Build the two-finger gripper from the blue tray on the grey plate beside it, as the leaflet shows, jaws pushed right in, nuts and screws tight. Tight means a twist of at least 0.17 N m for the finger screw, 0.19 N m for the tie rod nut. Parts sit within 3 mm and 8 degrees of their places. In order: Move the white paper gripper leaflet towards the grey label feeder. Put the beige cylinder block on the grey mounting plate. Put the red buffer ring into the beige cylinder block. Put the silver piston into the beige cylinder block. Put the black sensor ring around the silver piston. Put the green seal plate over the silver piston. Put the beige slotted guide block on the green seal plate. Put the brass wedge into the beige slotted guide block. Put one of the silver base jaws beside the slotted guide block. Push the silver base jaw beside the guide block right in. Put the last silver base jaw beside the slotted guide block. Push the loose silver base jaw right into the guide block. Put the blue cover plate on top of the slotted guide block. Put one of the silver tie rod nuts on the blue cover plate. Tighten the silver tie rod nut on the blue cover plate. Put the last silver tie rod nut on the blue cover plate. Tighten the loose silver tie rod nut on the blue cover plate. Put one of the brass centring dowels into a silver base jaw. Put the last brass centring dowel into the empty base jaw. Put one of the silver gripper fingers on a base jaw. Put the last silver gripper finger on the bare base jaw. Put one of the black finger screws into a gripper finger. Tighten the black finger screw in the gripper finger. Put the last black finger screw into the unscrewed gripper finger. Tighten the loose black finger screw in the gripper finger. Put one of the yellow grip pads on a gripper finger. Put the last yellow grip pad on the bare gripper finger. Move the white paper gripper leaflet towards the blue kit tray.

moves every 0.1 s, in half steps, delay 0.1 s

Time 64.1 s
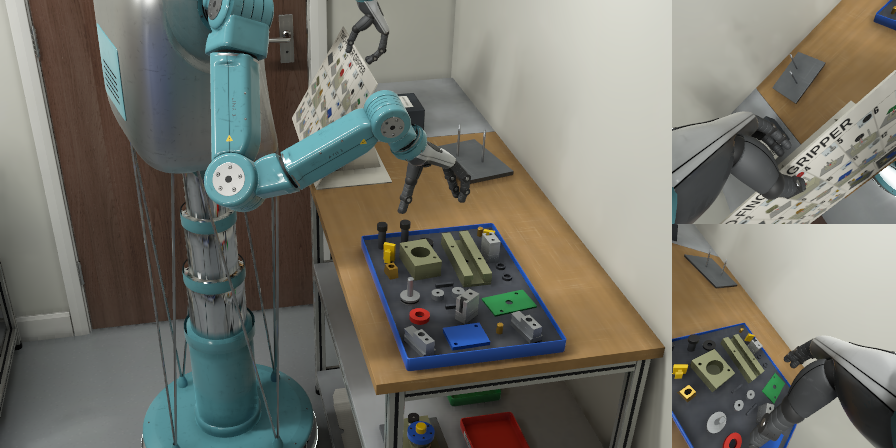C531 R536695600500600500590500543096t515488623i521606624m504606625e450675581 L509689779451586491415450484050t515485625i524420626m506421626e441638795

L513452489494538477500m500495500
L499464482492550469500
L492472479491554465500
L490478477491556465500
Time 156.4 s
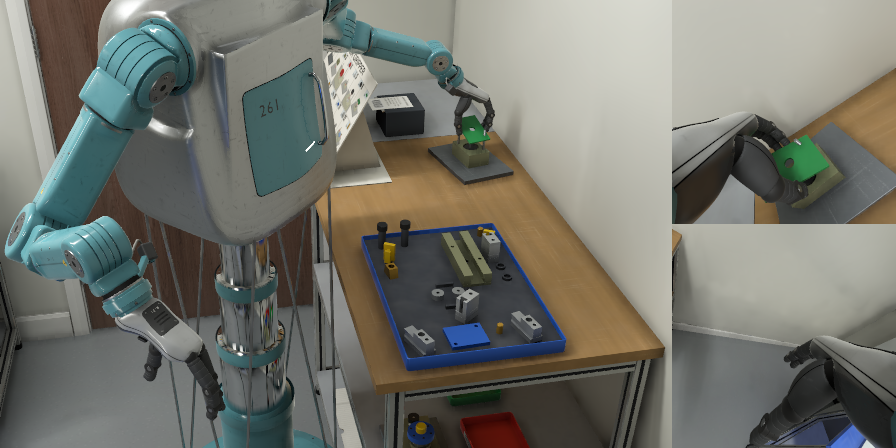C531 R441695474500600500584500445096t515488623i521606624m504606625e380675537 L578731753501600498407500463056t515490625i524418625m507420625e491656724

Lt500502500i500497500m500497500
Lt500506500i500494500m500491500
Lt500505500m500492500
Lm500495500
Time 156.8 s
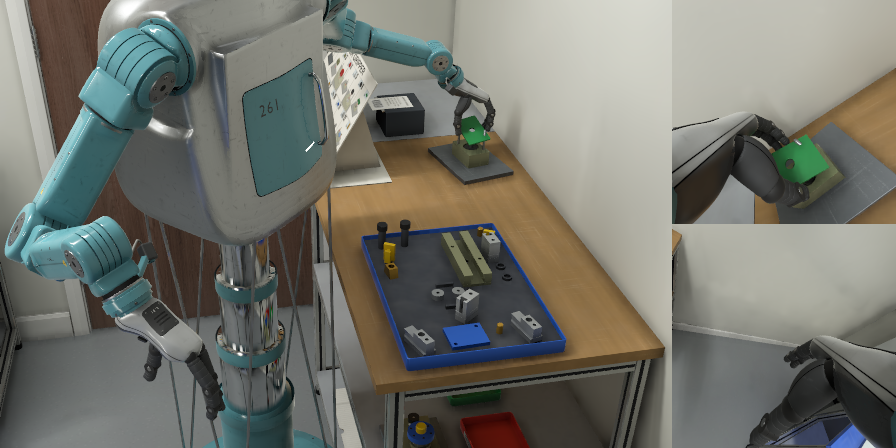C531 R441695474500600500584500445096t515488623i521606624m504606625e380675537 L578731753501600498407500463067t515494625i524413625m507412625e491656724

hold
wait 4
L500502498502500500500
L501502494508500501500
L504502488514500504500
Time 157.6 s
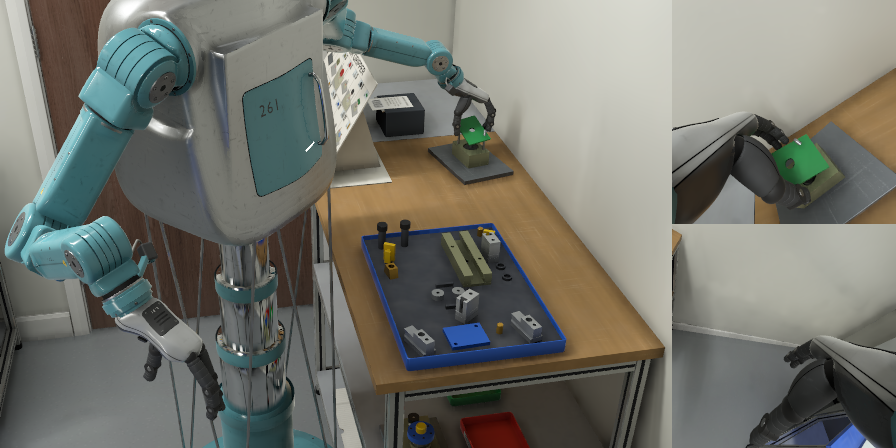C531 R441695474500600500584500445096t515488623i521606624m504606625e380675537 L578731753500600500407500463069t515495625i524412625m507411625e491657724

L507502483517502507500
L507504481521502507500
L507506481525500508500
L507504481525500508500
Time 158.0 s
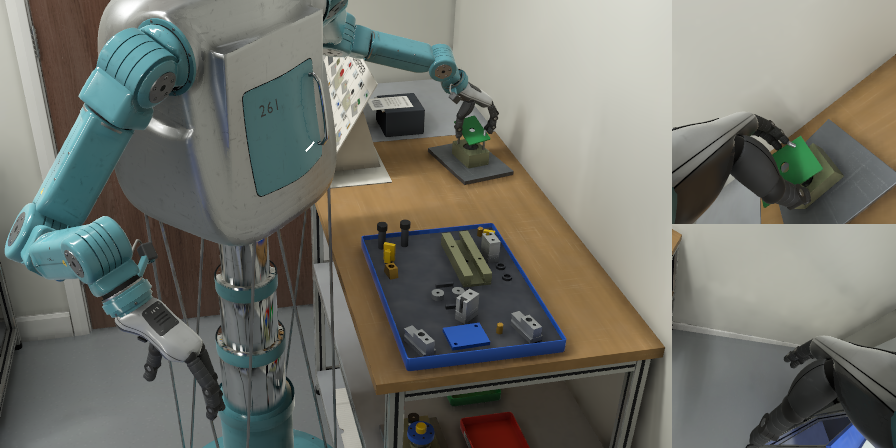C531 R441695474500600500584500445096t515488623i521606624m504606625e380675537 L579732750496599513407501464069t515495625i524412625m507411625e491660721

L507504483523502508500
L506504485519500507500e509510491
L504504488514500504500
L503500494508500501500
